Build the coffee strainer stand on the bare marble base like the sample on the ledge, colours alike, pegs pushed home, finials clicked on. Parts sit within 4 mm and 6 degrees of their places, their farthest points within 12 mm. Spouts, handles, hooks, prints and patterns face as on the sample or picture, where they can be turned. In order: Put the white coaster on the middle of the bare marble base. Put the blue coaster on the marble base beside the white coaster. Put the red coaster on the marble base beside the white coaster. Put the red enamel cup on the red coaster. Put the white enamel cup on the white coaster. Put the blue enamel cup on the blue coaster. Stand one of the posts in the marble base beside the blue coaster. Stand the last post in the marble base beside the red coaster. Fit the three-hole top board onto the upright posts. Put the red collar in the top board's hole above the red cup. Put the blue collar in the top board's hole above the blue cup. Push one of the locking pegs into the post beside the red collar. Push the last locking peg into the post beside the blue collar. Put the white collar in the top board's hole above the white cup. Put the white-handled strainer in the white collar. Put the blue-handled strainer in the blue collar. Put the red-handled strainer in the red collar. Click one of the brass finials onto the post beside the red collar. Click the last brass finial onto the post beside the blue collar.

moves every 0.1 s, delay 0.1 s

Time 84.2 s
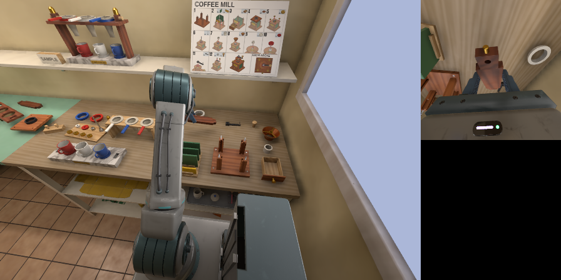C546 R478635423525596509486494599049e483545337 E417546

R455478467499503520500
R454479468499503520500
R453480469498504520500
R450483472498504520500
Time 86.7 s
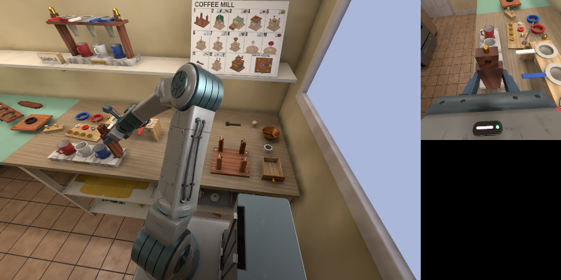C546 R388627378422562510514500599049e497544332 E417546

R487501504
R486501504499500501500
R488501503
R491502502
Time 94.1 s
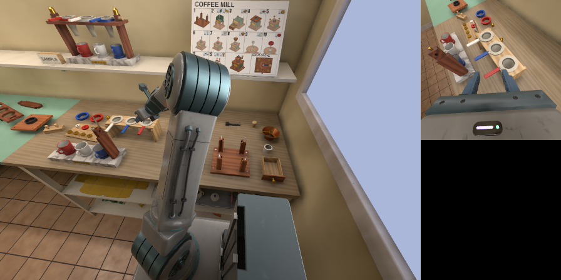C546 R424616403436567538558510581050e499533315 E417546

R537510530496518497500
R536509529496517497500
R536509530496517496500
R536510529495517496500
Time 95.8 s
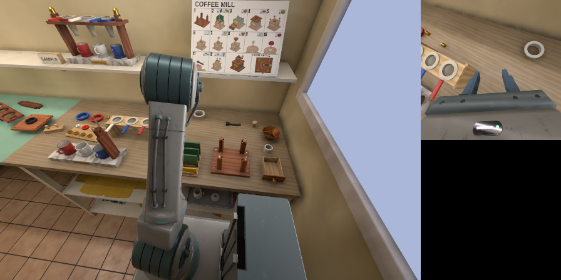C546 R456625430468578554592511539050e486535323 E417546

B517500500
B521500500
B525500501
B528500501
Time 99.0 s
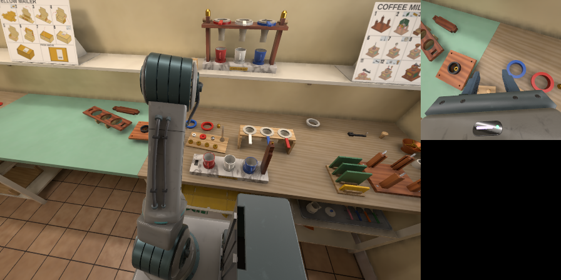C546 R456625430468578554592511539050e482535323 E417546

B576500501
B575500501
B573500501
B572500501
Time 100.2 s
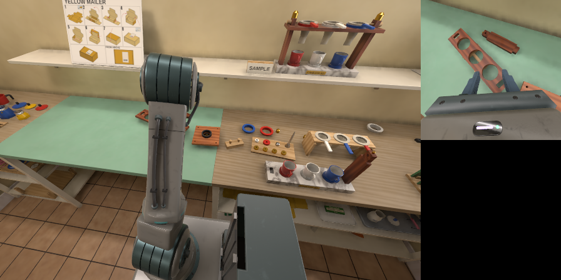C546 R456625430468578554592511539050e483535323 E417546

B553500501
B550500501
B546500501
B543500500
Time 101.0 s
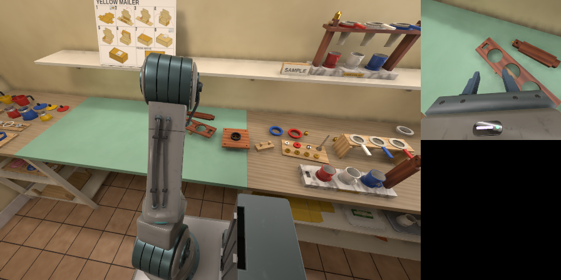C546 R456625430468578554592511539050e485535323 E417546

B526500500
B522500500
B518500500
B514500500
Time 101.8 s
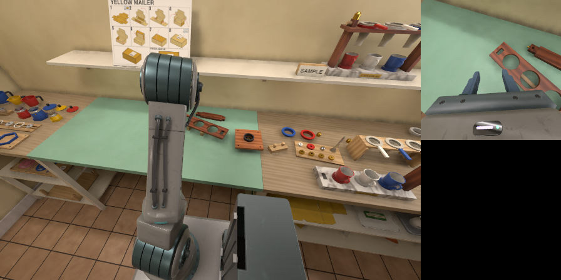C546 R456625430468578554592511539050e487535323 E417546

hold
hold
R506503505499503500500
R514506512499506499500
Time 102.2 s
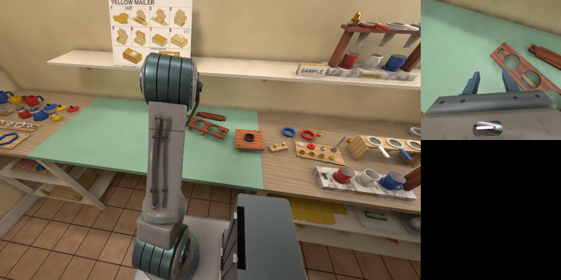C546 R456625430468578554592511539050e486535323 E417546

R523510520498510498500
R530513526497514498500
R536516528496516497500
R539518528496517497500
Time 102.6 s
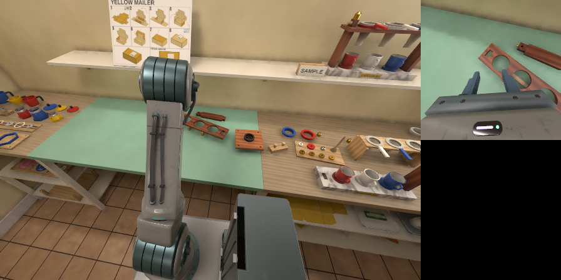C546 R465629437477580555596510525050e483539329 E417546

R540517526496518497500
R540517524496518497500
R540517523496518496500
R541519523496517496500
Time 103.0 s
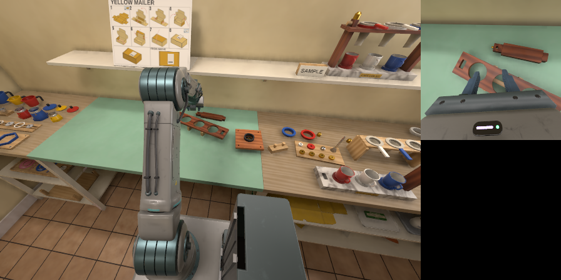C546 R484638450497585553600506496050e476550342 E417546

R539521523496517497500
R537524523497516497500
R527529523498511498500
R517532521499505499500
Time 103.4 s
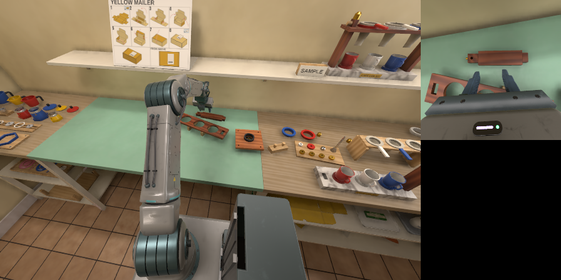C546 R499646458511588547597502474050e474562351 E417546

R510528515500502499500
R505519509
R501508504
R500502501500500500500
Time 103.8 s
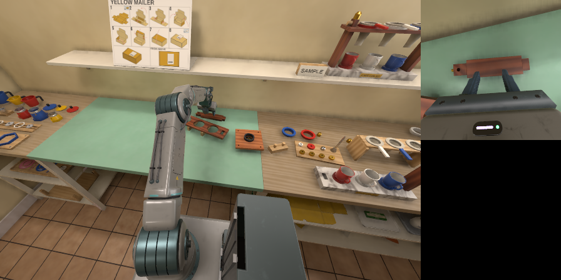C546 R504658465514588545595500469050e476575359 E417546

hold
hold
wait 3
R499499500
hold
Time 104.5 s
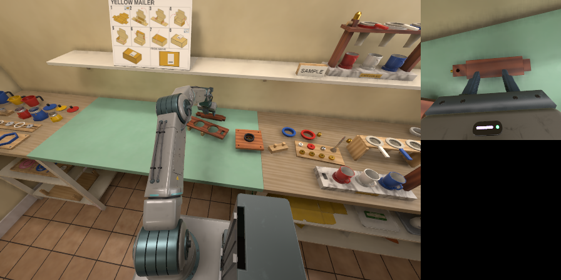C546 R504658465514588545595500469050e476575359 E417546

hold
hold
R502503504
R504507508
R506510510
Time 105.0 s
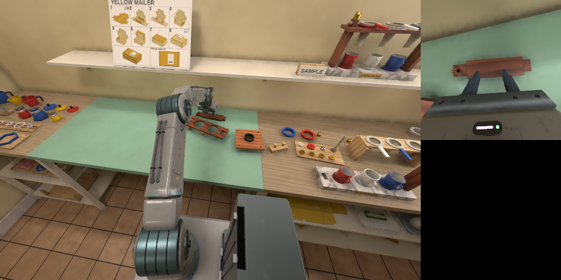C546 R504658467514588545595500469050e476578360 E417546

R505509510501501500500
R503508506
R502507501
R508504495
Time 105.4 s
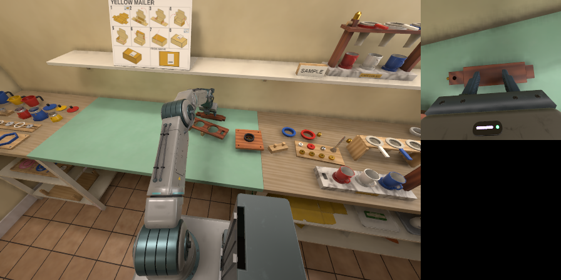C546 R506662470515588546595500468050e478583362 E417546

R516504489
R524504482
R528504479
R530504478
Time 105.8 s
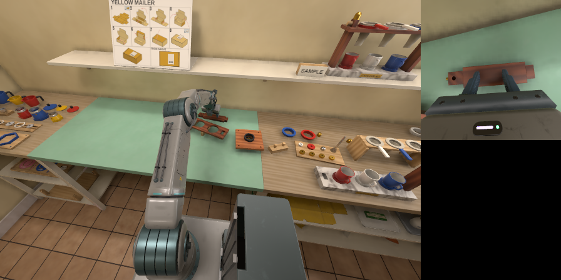C546 R511662466514587547595501469050e480579360 E417546

R530504478
R530504478
R529505478
R525505481
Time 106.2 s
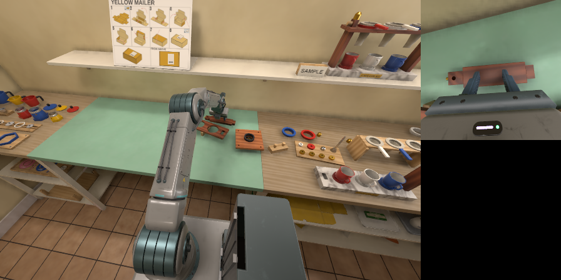C546 R523662458515587547595501469050e488572357 E417546

R519504485
R511499491
R505494495
R501490498
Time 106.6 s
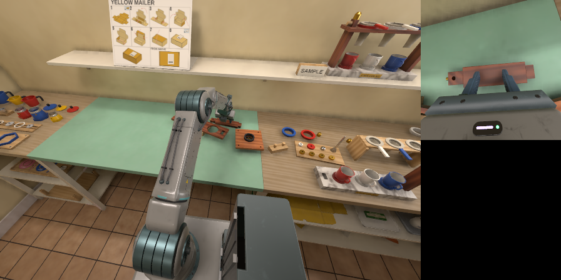C546 R530662452515587546595501469050e493569354 E417546

R499490499
R499494500
R499497501
hold
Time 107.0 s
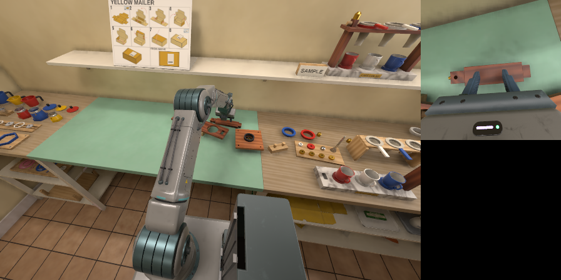C546 R531658452515588546595500469050e492567353 E417546

hold
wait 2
R501500499
hold
R502500500
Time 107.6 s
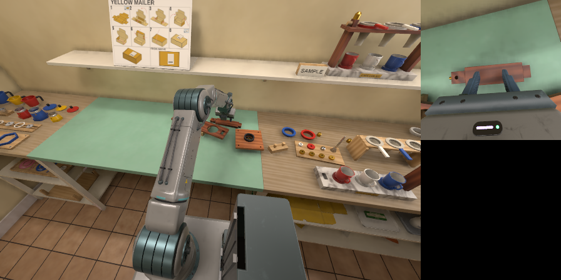C546 R531658452515588546595500469050e492567353 E417546

hold
hold
hold
R500491499
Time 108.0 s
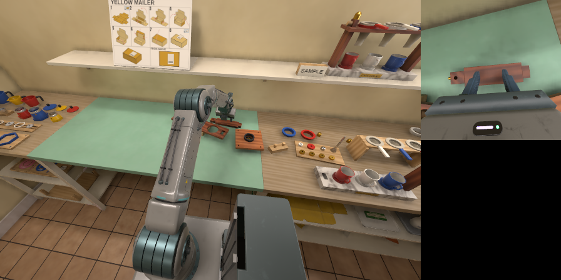C546 R531658452515588546595500469050e492567353 E417546

R499481498499499500540
R497468491498497499540
R495463482496494497540
R493469471494490495518
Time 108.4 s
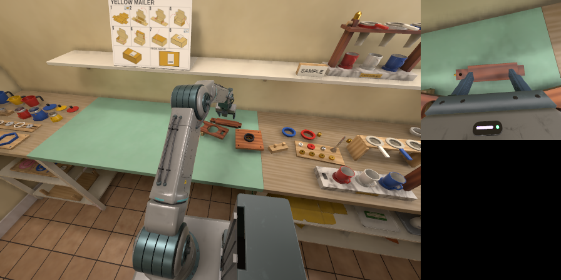C546 R530647448515589544596497473090e490559348 E417546

R490482463492486493500
R490491465491485492500
R490494472491485493500
R493497481490485493500
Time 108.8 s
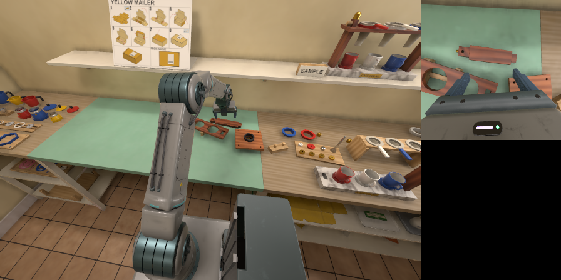C546 R526641435516591538599486492098e488550341 E417546

R494498489490485492500
R495499495491485492500
R495500498491485493500
R496501498491485493500
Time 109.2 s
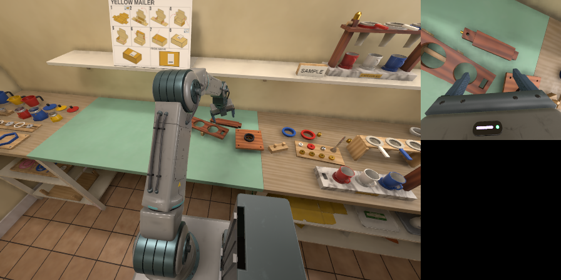C546 R524640431519594528595475519098e485548340 E417546

R496500499491485493500
R495500499491485492500
R496500499491486492500
R496500499491486493500
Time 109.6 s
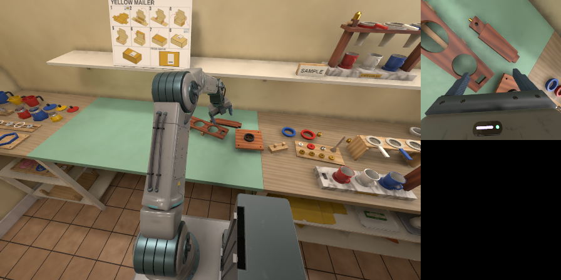C546 R522641430524595521586470541098e484550341 E417546

R497500499491485493500
R496500499491485492500
R496500499491485492500
R496499499491485493500
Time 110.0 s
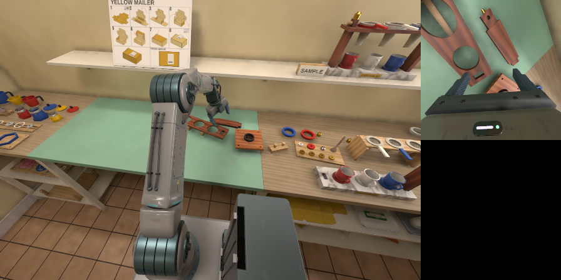C546 R520641430531594513569468565098e481552344 E417546

R497499499491485493500
R496499500492485492500
R496500500492485492500
R497500499491486493500
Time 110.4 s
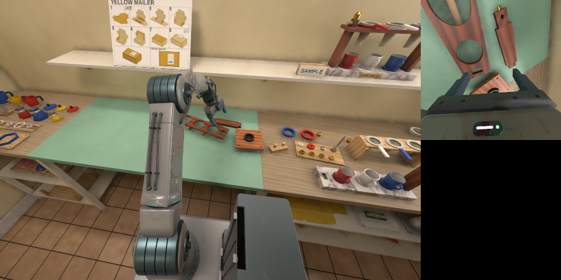C546 R519640430539592510549470582098e478553345 E417546

R497499500491486493500
R496499500491485492500
R496499500491485492500
R497500503491485493500
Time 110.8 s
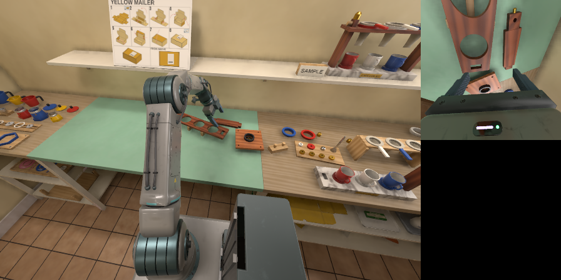C546 R517640430547588507527478594098e475555346 E417546

R498502509491485493500
R499505517491485492500
R500509525492485492500
R503514534492485493500
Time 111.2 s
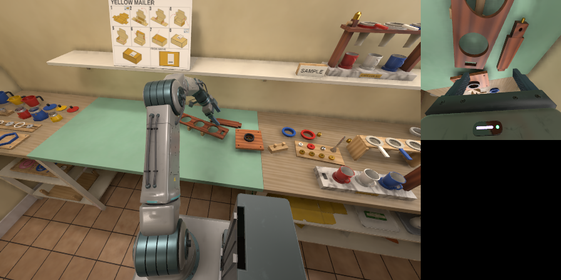C546 R517642436555583507503489599098e473562351 E417546

R507519538492486493500
R515526532493489494500
R520531522496493496500
R519526512
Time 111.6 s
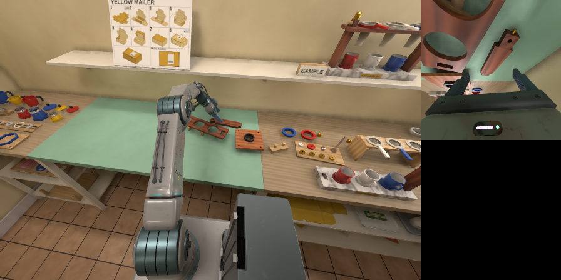C546 R522653449560579508487500599098e477581361 E417546

R514518505
R506508501501499500500
R502502500
hold
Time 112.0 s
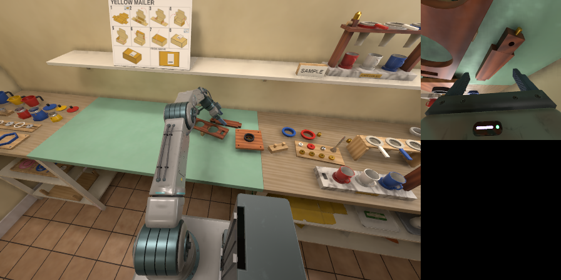C546 R526657451561579509485500599098e479585362 E417546

hold
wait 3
R499500500
hold
hold
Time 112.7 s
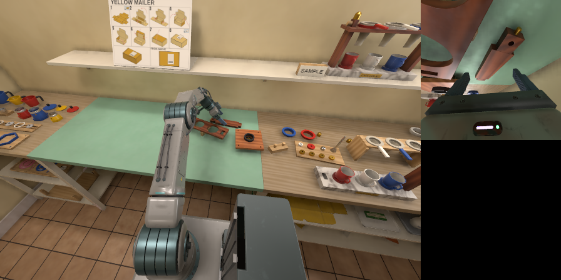C546 R526657451561579509485500599098e479585362 E417546

hold
R504504500
R508509501
R511514501
R512515501499501499500
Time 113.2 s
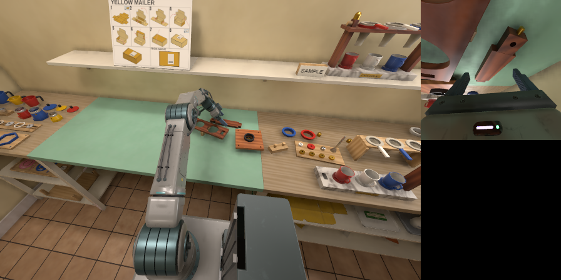C546 R529661451561579509485500599098e480587363 E417546

R511512501
R508510501500500500500
R504505500
hold
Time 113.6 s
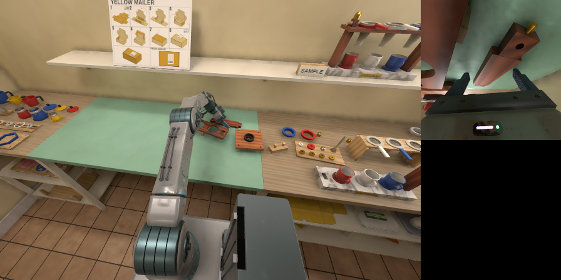C546 R532665452561579508486500599098e482591364 E417546

hold
R500499500500500500460
R500499500500500500460
R500500500500500500460
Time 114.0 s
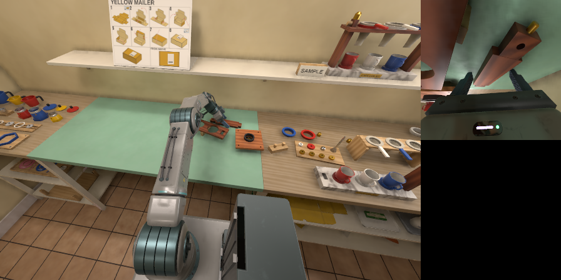C546 R532665452561579508486500599069e482591364 E417546

R500502500500500500490
R501502500500500500490
R501502500500500500490
R500502500500500500490
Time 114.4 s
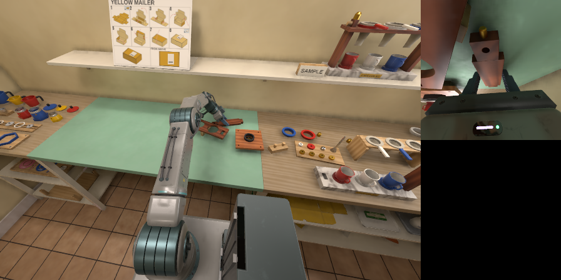C546 R532664452561579509486500599049e482591364 E417546

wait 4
R501495500
R501488500
R502478500
R502472498
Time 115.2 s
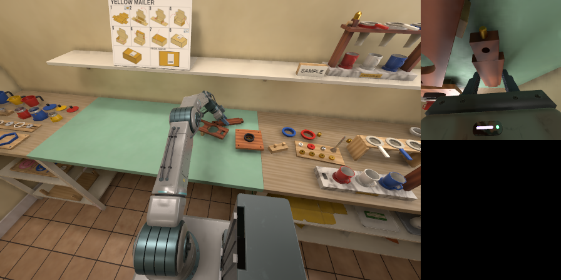C546 R532661452561579508486500599049e482589364 E417546

R503468492502502500500
R503470484504505500500
R502476470508508500500
R501483459512512500500
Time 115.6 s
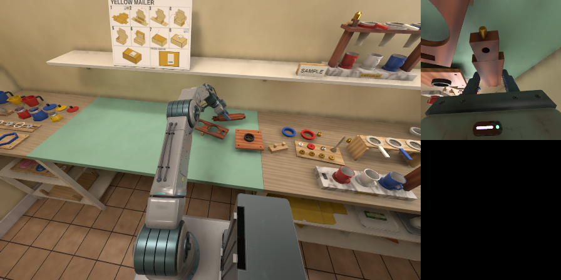C546 R533650448561579509489497599049e481579360 E417546

R502486452514514500500
R503488452513514500500
R505488456513514500500e487465473
R507487459513514500500
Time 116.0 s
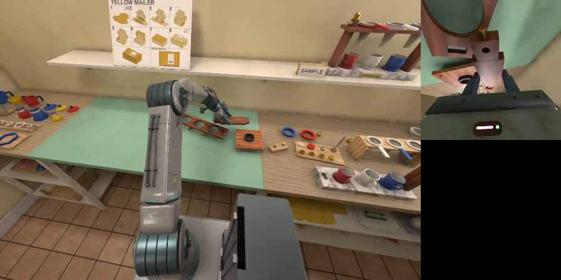C546 R534644430563576513507478597049e474558349 E417546

R510487463514514500500
R512487466514515500500
R513487469513515499500
R515486470513514499500
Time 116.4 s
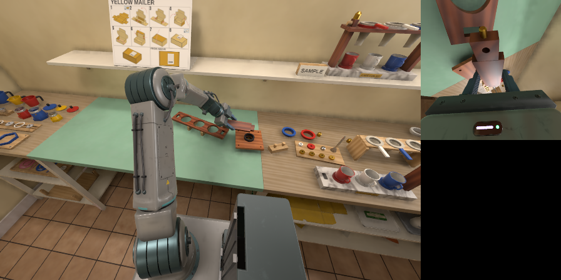C546 R538639414566574515527459587049e469547339 E417546

R515486470514514500500
R515486470514514500500
R515486470514514500500
R514486470514514499500
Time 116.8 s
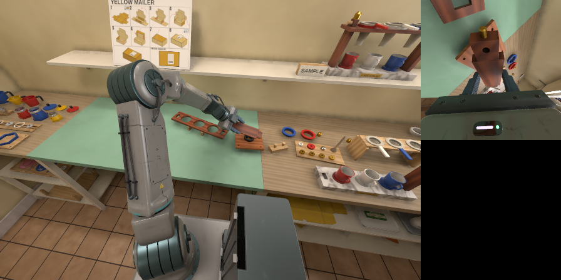C546 R545633401569570515543442569049e465541332 E417546

R515486470514514499500
R515487471513514500500
R516488473513514500500
R518489474514514500500
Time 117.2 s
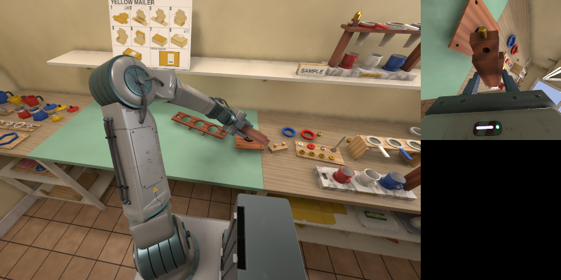C546 R551627389573567515555430546049e461538326 E417546

R519490477514514499500
R520491478514514499500
R522493481514514499500
R523494483514514500500
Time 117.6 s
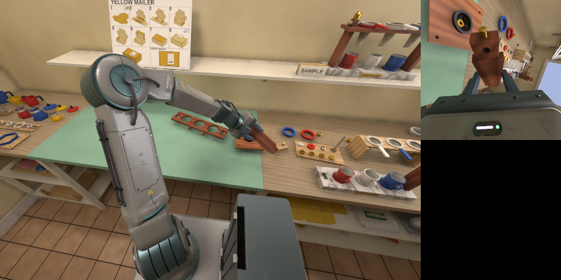C546 R560623377576563512562423515049e458537325 E417546

R525495485513514500500
R525495486513514499500
R525496487514513499500
R525496487514513499500
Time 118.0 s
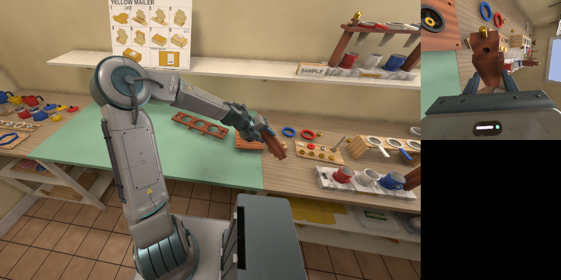C546 R569621372578561509562422490049e459539328 E417546

R526496486514514500500
R526496487514514500500
R525496487514514500500
R525496486514514499500
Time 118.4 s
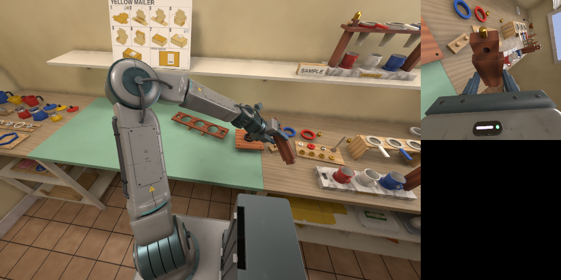C546 R580620366580560506557427461049e463541332 E417546

R525496486514514499500
R526497487514513500500
R526497488514513500500
R527497488514514499500
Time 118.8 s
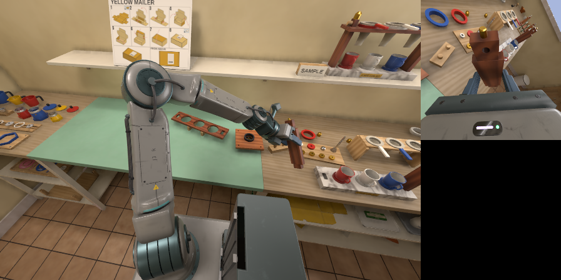C546 R591618360581559501546438437049e470543335 E417546

R526497489514514499500
R527497489514514500500
R529497489514513500500
R529498490514513500500
